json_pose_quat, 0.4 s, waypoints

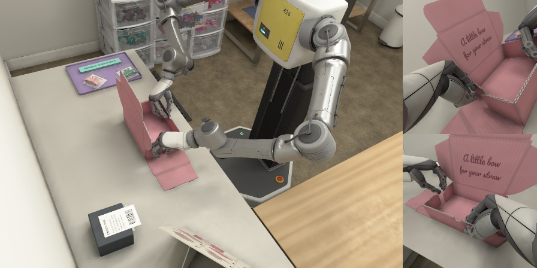R 563 -38 54, -10 49 -87, 100 6 -7, 0, tips 17 42 134, 25 55 135, 6 55 133, -11 54 131. L 664 127 62, 22 -26 -94, -83 46 -33, 6, tips 17 -40 134, 24 -62 136, 7 -62 135, -11 -62 131. Base. Camera 1046 842 1095, -41 -52 -75, -86 50 11
{"right": {"position": [0.563, -0.038, 0.054], "rotation": [0.210, -0.668, -0.699, -0.147], "gripper": 0.000, "thumb": [0.017, 0.042, 0.134], "index": [0.025, 0.055, 0.135], "middle": [0.006, 0.055, 0.133], "ring": [-0.011, 0.054, 0.131]}, "left": {"position": [0.664, 0.127, 0.062], "rotation": [0.032, -0.490, 0.854, -0.172], "gripper": 0.006, "thumb": [0.017, -0.040, 0.134], "index": [0.024, -0.062, 0.136], "middle": [0.007, -0.062, 0.135], "ring": [-0.011, -0.062, 0.131]}, "base": [0.000, 0.000, 0.000]}

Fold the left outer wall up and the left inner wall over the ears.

{"right": {"position": [0.561, -0.039, 0.040], "rotation": [0.207, -0.672, -0.697, -0.141], "thumb": [0.021, 0.077, 0.115], "index": [0.020, 0.035, 0.124], "middle": [0.006, 0.048, 0.130], "ring": [-0.011, 0.051, 0.129]}, "left": {"position": [0.655, 0.159, 0.066], "rotation": [0.023, -0.445, 0.873, -0.199], "thumb": [0.016, -0.040, 0.134], "index": [0.025, -0.062, 0.135], "middle": [0.007, -0.062, 0.136]}}
